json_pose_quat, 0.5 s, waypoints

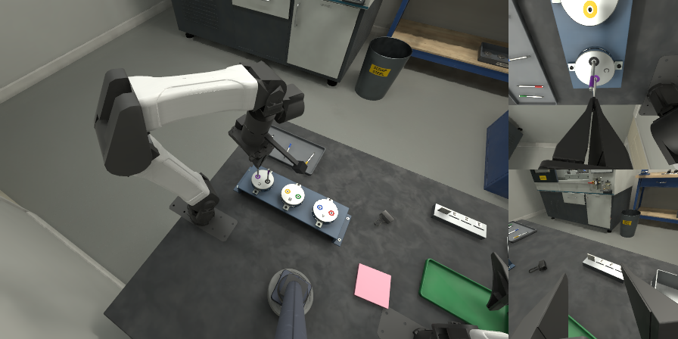R 283 -369 128, 80 53 -27, 58 -81 14, 75. L 220 212 115, 7 26 -96, -96 27 0, 4. Camera -99 36 633, 48 28 -83, 51 -86 0
{"right": {"position": [0.283, -0.369, 0.128], "rotation": [0.131, -0.745, -0.283, -0.589], "gripper": 0.075}, "left": {"position": [0.220, 0.212, 0.115], "rotation": [0.106, -0.601, 0.788, 0.081], "gripper": 0.004}}

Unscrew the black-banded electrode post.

{"left": {"position": [0.218, 0.212, 0.115], "rotation": [0.108, -0.562, 0.816, 0.077], "gripper": 0.019}}
